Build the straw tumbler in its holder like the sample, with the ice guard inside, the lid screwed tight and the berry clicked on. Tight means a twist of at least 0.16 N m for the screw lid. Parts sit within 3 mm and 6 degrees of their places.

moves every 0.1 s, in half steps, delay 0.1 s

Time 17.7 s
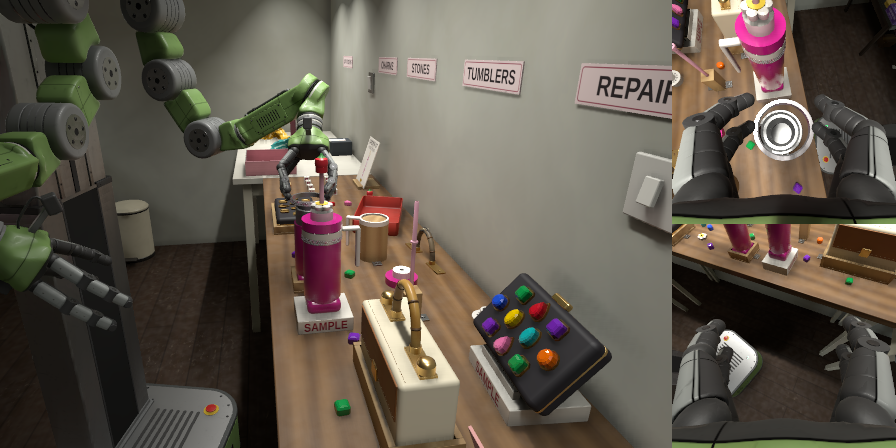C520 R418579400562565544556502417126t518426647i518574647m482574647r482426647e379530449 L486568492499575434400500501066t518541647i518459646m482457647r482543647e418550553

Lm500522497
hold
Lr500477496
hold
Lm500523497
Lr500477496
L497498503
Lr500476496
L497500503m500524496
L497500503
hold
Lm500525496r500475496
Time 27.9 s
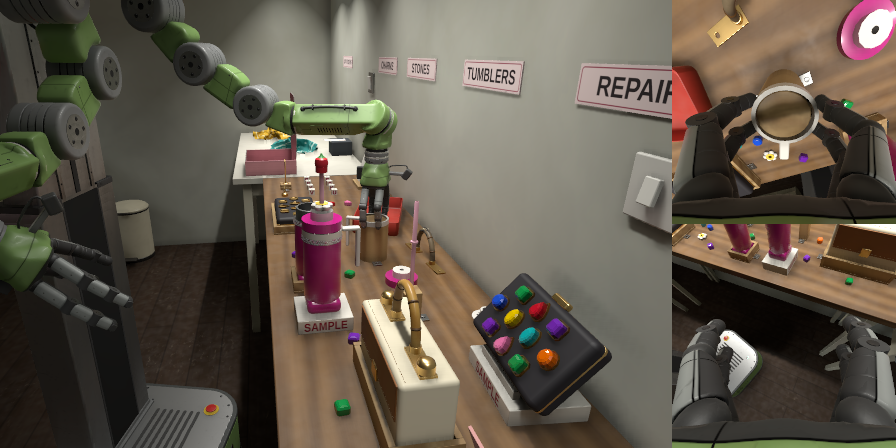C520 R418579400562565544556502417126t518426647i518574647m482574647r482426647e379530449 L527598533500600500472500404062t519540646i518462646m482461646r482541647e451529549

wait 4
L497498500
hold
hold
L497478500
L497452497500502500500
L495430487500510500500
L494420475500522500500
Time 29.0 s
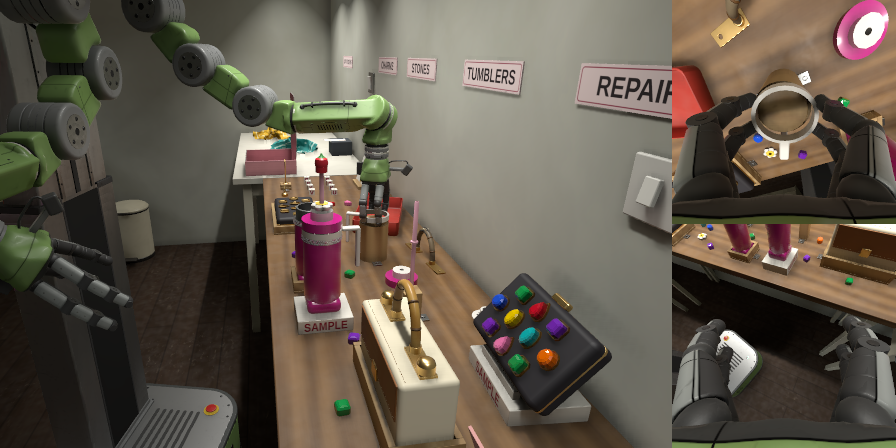C520 R418579400562565544556502417126t518426647i518574647m482574647r482426647e379530449 L527592533501600500470500405062t519540646i518462646m482461646r482541647e450528548

L495424468501552501500
L495436465501580501500
L496448466500594500500
L495456470500598500500
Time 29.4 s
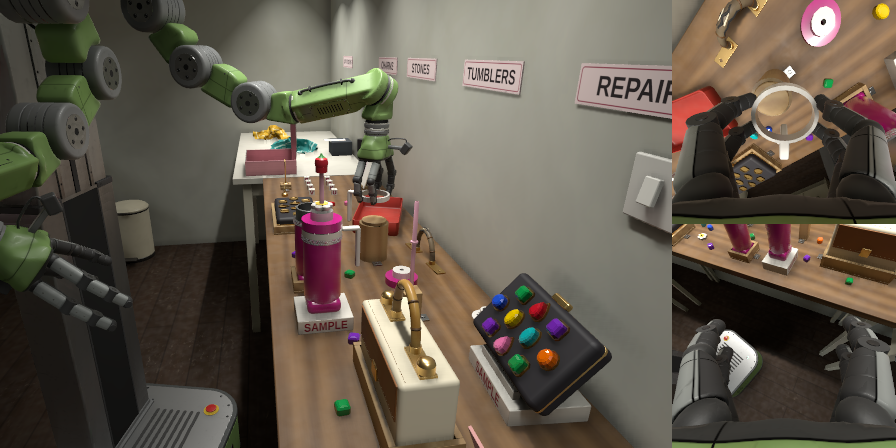C520 R418579400562565544556502417126t518426647i518574647m482574647r482426647e379530449 L526579526501600500440501420062t519540646i518462646m482461646r482541647e451526545

L495460473501598501500
L494462478501596501500
L494462475499596501500
L494460475499596501500
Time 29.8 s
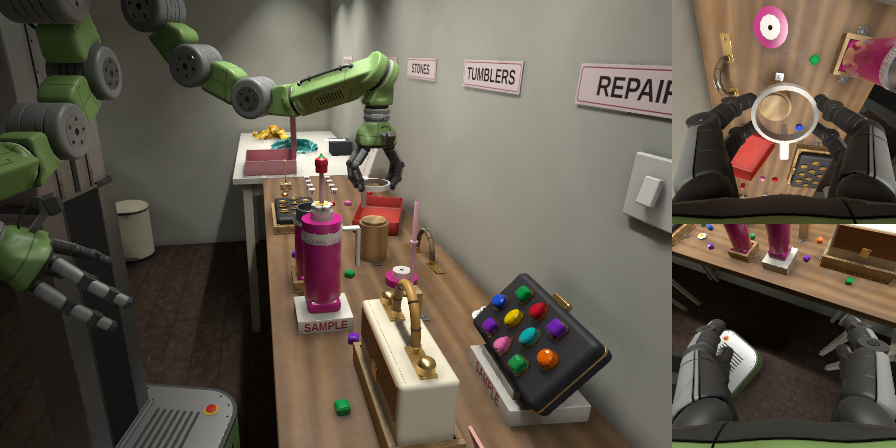C520 R418579400562565544556502417126t518426647i518574647m482574647r482426647e379530449 L525569520501600500401501488062t519540646i518462646m482461646r482541647e452522541

Re500498500 L491462475500598500500e509492484
L489466473500598500500
L483470471501596501500
L478470471501596501500
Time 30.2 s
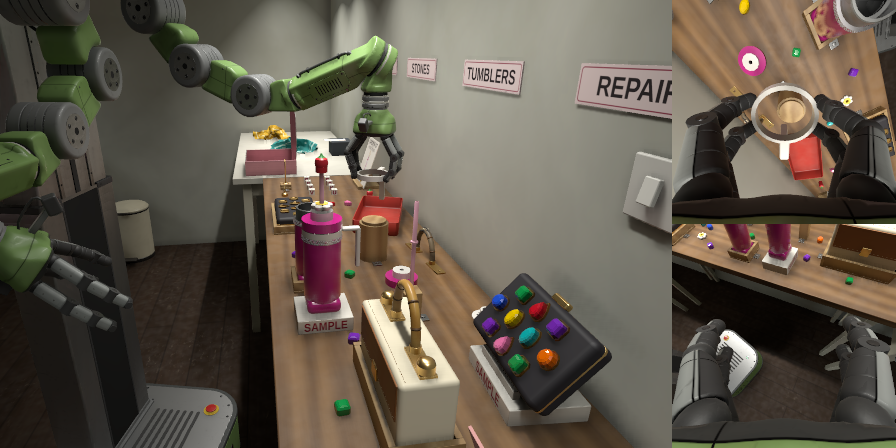C520 R418579400562565544556502417126t518426647i518574647m482574647r482426647e379529449 L523562513500600500417500557062t519540646i518462646m482461646r482541647e453521538

L471480473500598500500
L467488474500598500500
L462496476501596501500e480504489
Re500504500 L460502479501596501500
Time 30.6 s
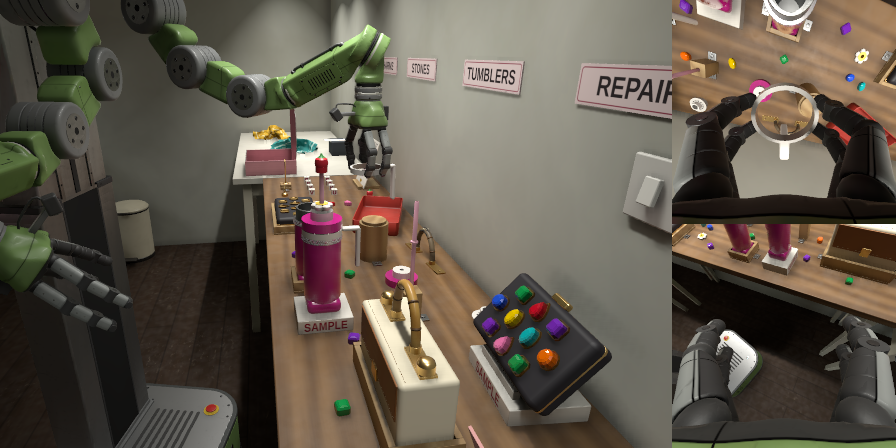C520 R418579400562565544556502417126t518426647i518574647m482574647r482426647e379529449 L518559508501600500467500594062t519540646i518462646m482461646r482541647e450522536

L460508482499596501500
L457516484499596501500
L460516487500598500500
L459520489501598501500
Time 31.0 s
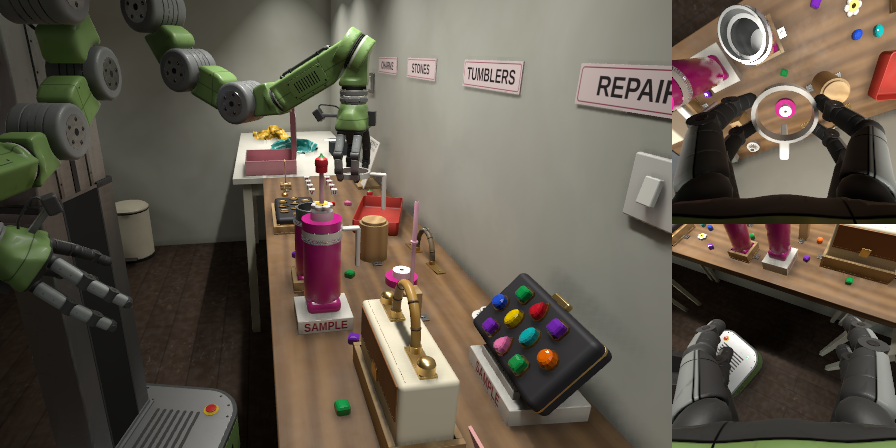C520 R418579400562565544556502417126t518426647i518574647m482574647r482426647e379530449 L510560503500600500536500593062t519540646i518462646m482461646r482541647e445526535

L457520487501596501500
L451522485501594501500
L440528482500586500500
L433532478499570501500
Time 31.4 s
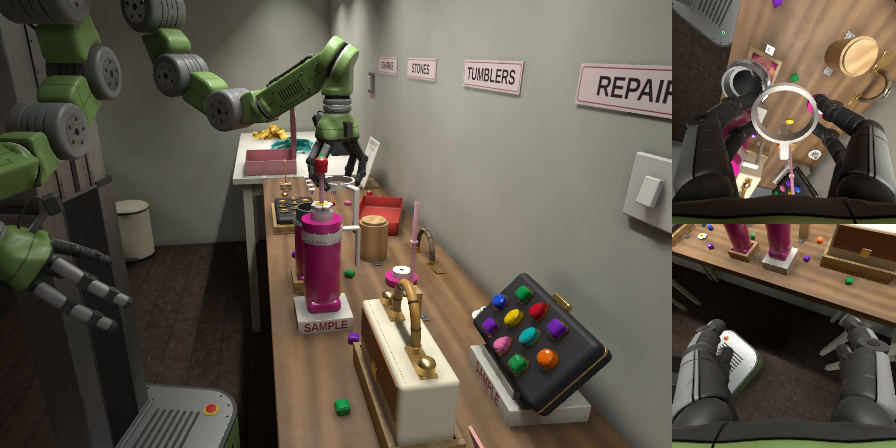C520 R418579400562565544556502417126t518426647i518574647m482574647r482426647e379530449 L501565500500600501588499547062t519540646i518462646m482461646r482541647e437530534

L441528481499542501500
L459520489
L476512494
L486506498
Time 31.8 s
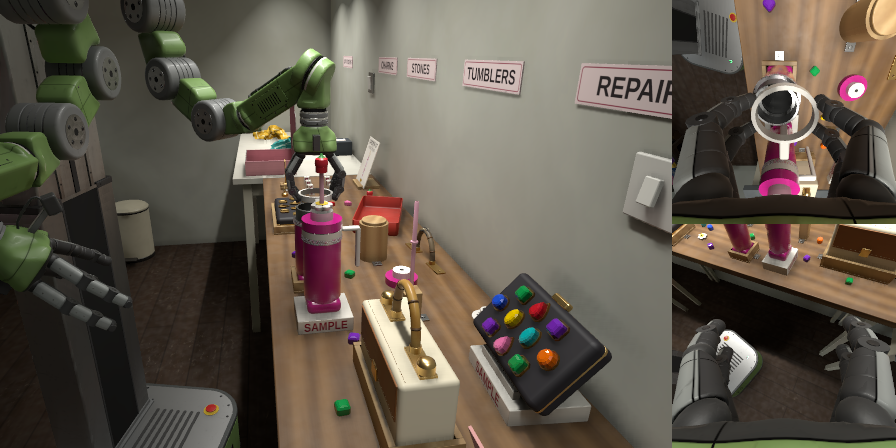C520 R418579400562565544556502417126t518426647i518574647m482574647r482426647e379530449 L489571496500600500599500515062t519540646i518462646m482461646r482541647e429536535

L492502500
L496500502
L499498501500500500500
hold
hold
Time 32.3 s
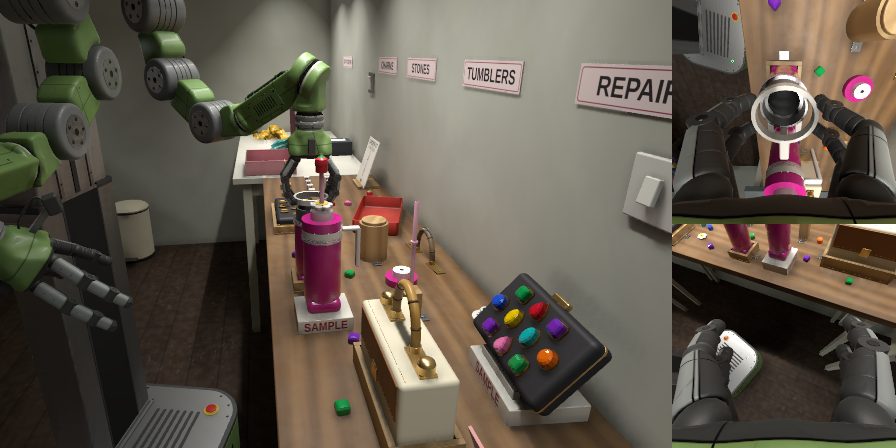C520 R418579400562565544556502417126t518426647i518574647m482574647r482426647e379530449 L487572496500600501599500515062t519540646i518462646m482461646r482541647e427537535

L496504502
L494510503
L494510503
L497506503
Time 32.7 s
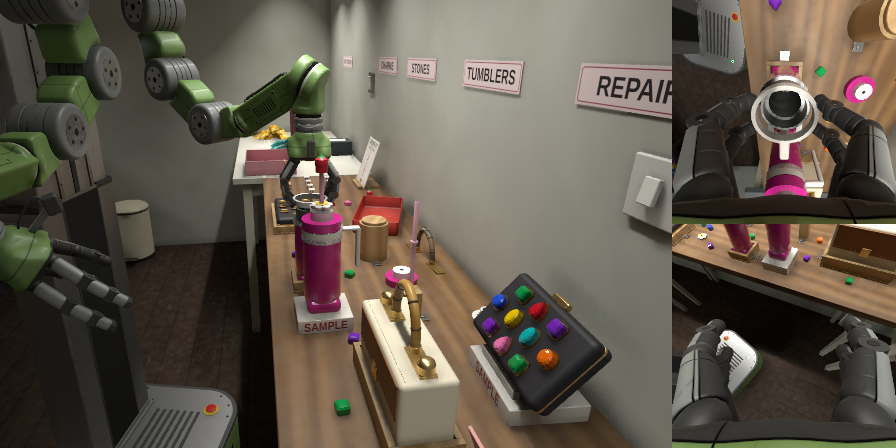C520 R418579400562565544556502417126t518426647i518574647m482574647r482426647e379530449 L487574496500600501599500516062t519540646i518462646m482461646r482541647e427538536

Re500502500 Le499494501
hold
hold
L497500503
